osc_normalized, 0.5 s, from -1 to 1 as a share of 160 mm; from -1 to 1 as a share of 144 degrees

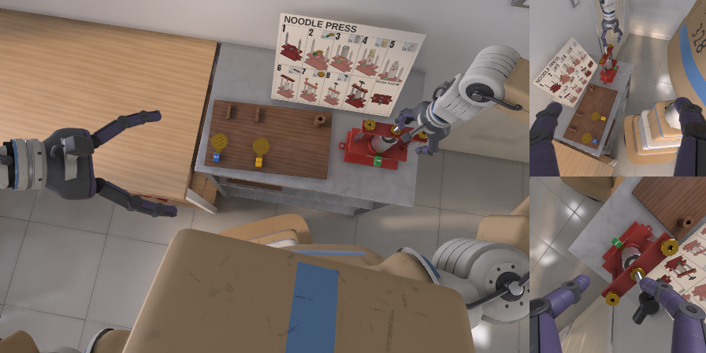R 298 -444 1098, 0 0 -100, 96 29 0, 58, tips 0 -41 146, 0 33 147. L 289 97 1428, -3 -77 -64, -100 5 -1, 126, tips 0 75 146, 0 -74 147. Base. Camera 134 -27 1921, 19 -4 -98, -25 -97 0

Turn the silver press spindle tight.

[0.171, -0.254, -0.009, 0.001, -0.001, 0.067, -0.06, 0.000, 0.000, 0.000, 0.000, 0.041, -0.002, 0.001, 0.003, 0.000, 0.000, 0.000, 0.000, -1.00, 0.000, 0.000, 0.000, 0.000, 0.000, 0.000, 0.000, 0.000, 0.000]
